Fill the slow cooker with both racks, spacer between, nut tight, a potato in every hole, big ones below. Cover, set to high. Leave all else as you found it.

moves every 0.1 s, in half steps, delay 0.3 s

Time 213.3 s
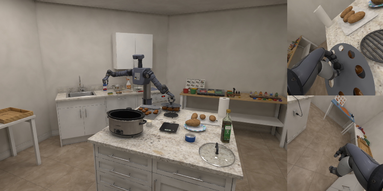C513 R354608907500600500450500414022t515521624i515573626m507543574r490540566l479539559e370578999 L594649795500600500404500527025t513474624i524434625m506434624r490460565l479461559e576628878

L504500498502562501500l500500498
L503500499501584503500t502486497r500500497l501499498
L503500499499598502500r500500497l501499498e541466570
L501500498499602502500t500485497l500499498
L501500498500602500500t500486496r500499497l500500498
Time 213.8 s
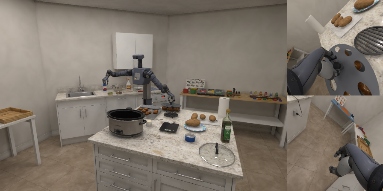C513 R354608907500600500450500414022t515521624i515573626m507543574r490540566l479539559e370578999 L594649795500600501416499555022t515472624i523435625m506435624r490460561l479460555e580626883

L501500498499602502500
L501500498499602502500t499486496l500499498
L501500498499602502500e529458482
L501500498499602502500t499487496r499499499
L499500497499602502500
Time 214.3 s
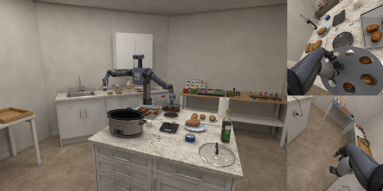C513 R354608907500600500450500414022t515521624i515573626m507543574r490540566l479539559e370578999 L594649795500600502495498600022t515471624i523434625m506435624r491459557l479460552e591615897

L499500497499602502500
L499498497501602503500m500505498r500498500
L498498499501602503500
L497500498501602503500
L497498498499602502500t500490498i500505499m500504499
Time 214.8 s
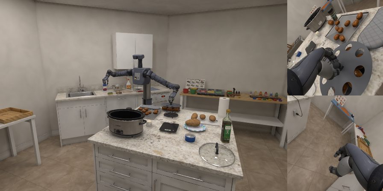C513 R354608907500600500450500414022t515521624i515573626m507543574r490540566l479539559e370578999 L594649795501600501578499562022t514471624i523434625m506435624r490458556l478458551e596605885

L498498499500592500500t500496499i500501500m500501500r500501500
L497498501502572501500t500501500i500499500m500499500
L497498501502514501500t500502500i500497500m500497500
L500498500500456500500t500502500i500496500m500496500
L501498503501420498500i500497500m500498500e520532577
